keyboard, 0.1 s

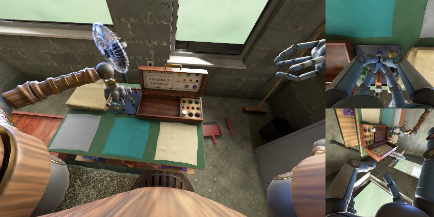R 538 387 469, -80 56 22, -28 -67 69, 40, tips 0 -30 179, 146 0 157, 0 30 179, -146 0 157. L -285 709 486, 0 100 0, -77 0 -64, 13, tips 0 15 179, 18 0 179, 0 -17 180, -15 0 178. Camera 1630, 0 85 53, 100 0 0

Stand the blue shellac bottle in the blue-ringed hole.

R> x1 L> r9 x13
